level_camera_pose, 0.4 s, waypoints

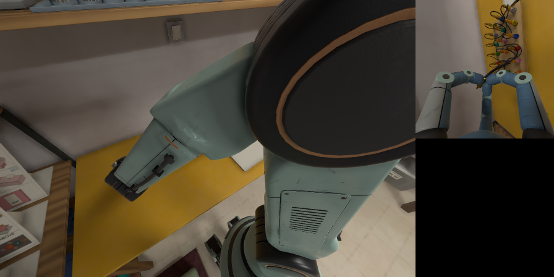R -159 419 348, 3 53 84, -37 79 -49, 4, tips 0 -11 132, 8 7 132, -4 8 131. Base. Head -34 49. Camera 713, 0 75 66, 100 0 0
R460605337503553584463579451004t500500500i500500500m500500500 B500500500 E500500

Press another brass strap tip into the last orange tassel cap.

R453599344496532595518593469000t500513491i486490487m511488488 E505499
